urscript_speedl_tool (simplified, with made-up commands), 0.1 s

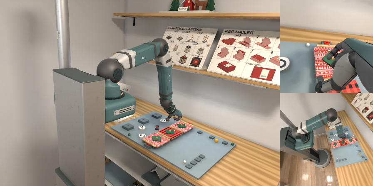R 265 621 1342, -14 90 42, 96 2 26, 33, tips 15 14 114, 16 80 116, 6 43 73. Base. Camera 1582, 2 30 95, 100 -5 0

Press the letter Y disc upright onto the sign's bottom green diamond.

speedl(in_tool([0.051, -0.173, 0.020, 0.27, -0.70, -0.97]), a=5)
rq_move(154)
set_thumb([0.000, 0.000, 0.000])
set_index([0.000, 0.000, 0.000])
set_middle([0.000, 0.000, 0.000])
set_base([0.000, 0.000, 0.00])
